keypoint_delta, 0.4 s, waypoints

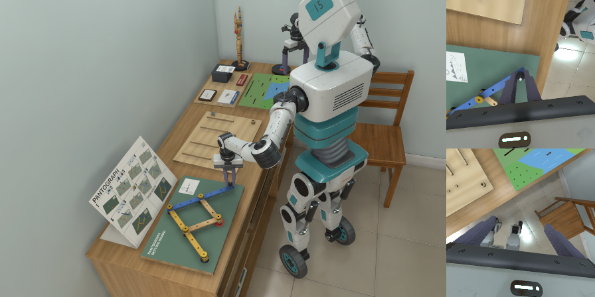R 307 1013 1776, 0 100 0, 84 0 54, 128. L -64 1265 1198, 0 100 0, 100 0 -4, 20. Base. Camera 1344, -5 66 75, 100 8 0

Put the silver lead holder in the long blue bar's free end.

R500500500 L501510500493501500505501500 B500500500
